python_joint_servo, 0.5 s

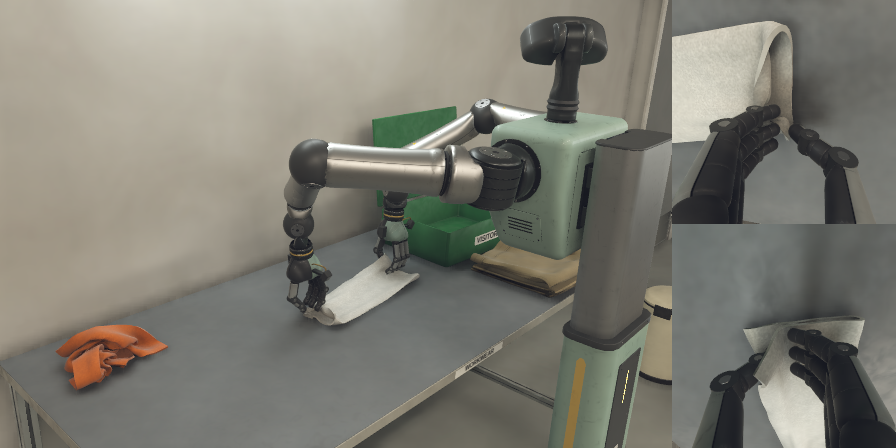R joints 95 14 -121 82 -57 9 -24, 563 -63 31, 0 7 -100, -100 -7 0, 10, tips 0 -15 145, 23 13 147, 0 13 147, -23 13 147. L joints 99 46 -126 93 -53 9 43, 543 290 33, 1 -14 -99, 7 99 -14, 9, tips 0 15 145, 23 -13 146, 0 -12 145, -23 -13 147. Torso joints 746. Base. Camera -591 1358 814, 66 -68 -34, -71 -70 2
right.servo_j([1.650, 0.244, -2.106, 1.440, -0.999, 0.163, -0.416])
right.gripper.move(0.010)
right.move_thumb(0.000, -0.015, 0.145)
right.move_index(0.023, 0.013, 0.147)
right.move_middle(0.000, 0.013, 0.147)
right.move_ring(-0.023, 0.013, 0.147)
left.servo_j([1.724, 0.808, -2.206, 1.628, -0.932, 0.161, 0.753])
left.gripper.move(0.009)
left.move_thumb(0.000, 0.015, 0.145)
left.move_index(0.023, -0.013, 0.146)
left.move_middle(0.000, -0.012, 0.145)
left.move_ring(-0.023, -0.013, 0.147)
torso.move(0.746)
base.move(0.000, 0.000, 0.000)

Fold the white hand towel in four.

right.servo_j([1.647, 0.236, -2.109, 1.414, -0.999, 0.174, -0.429])
right.gripper.move(0.021)
right.move_thumb(0.000, -0.022, 0.145)
right.move_index(0.023, 0.020, 0.147)
right.move_middle(0.000, 0.020, 0.147)
right.move_ring(-0.023, 0.019, 0.147)
left.servo_j([1.724, 0.816, -2.209, 1.623, -0.932, 0.165, 0.740])
left.gripper.move(0.021)
left.move_thumb(0.000, 0.022, 0.145)
left.move_index(0.023, -0.021, 0.146)
left.move_middle(0.000, -0.020, 0.147)
left.move_ring(-0.023, -0.021, 0.147)
